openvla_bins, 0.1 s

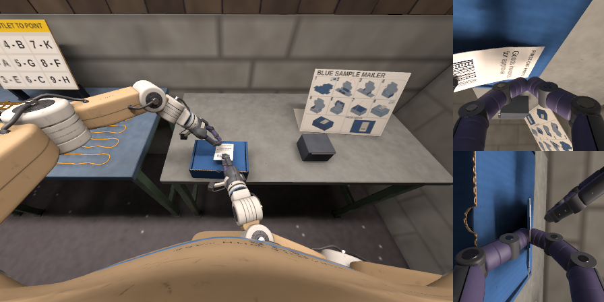R -11 32 594, -28 -55 79, 3 -82 -57, 0, tips 0 -5 144, 0 5 145. L -32 -46 635, 60 35 72, -22 -79 57, 0, tips 0 6 146, 0 -8 146. Base. Head 0 54. Camera 1412, 0 -58 -81

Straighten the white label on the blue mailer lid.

128 128 128 128 128 128 0 128 128 128 128 128 128 133 131 132 128 128 128 0 128 128 128 128 128 128 128 128 128 128 128
